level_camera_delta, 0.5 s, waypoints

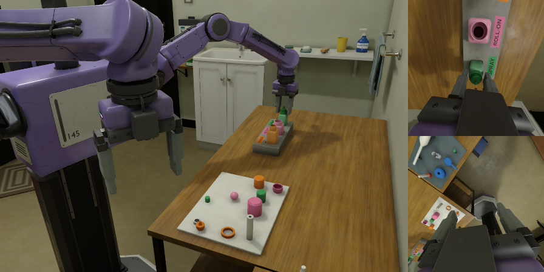R -101 266 433, 0 100 0, -89 0 -46, 94. L 317 496 1279, 0 100 0, -85 0 53, 38. Base. Camera 595, -1 43 90, 100 3 0

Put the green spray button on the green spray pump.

R500500500 L491484486500497500500 B500500500
